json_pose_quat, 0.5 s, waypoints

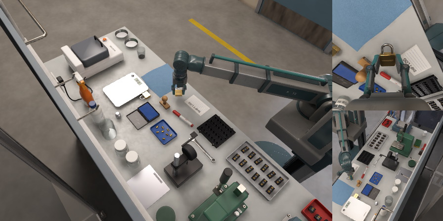R 565 473 58, 0 0 -100, -60 -80 0, 39. Base. Camera -12 1018 1042, 44 -35 -83, -62 -79 0
{"arm": {"position": [0.565, 0.473, 0.058], "rotation": [0.000, -0.949, 0.314, -0.002], "gripper": 0.039}, "base": [0.000, 0.000, 0.000]}

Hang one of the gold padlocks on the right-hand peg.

{"arm": {"position": [0.561, 0.532, 0.228], "rotation": [0.052, -0.823, 0.565, 0.035], "gripper": 0.030}}
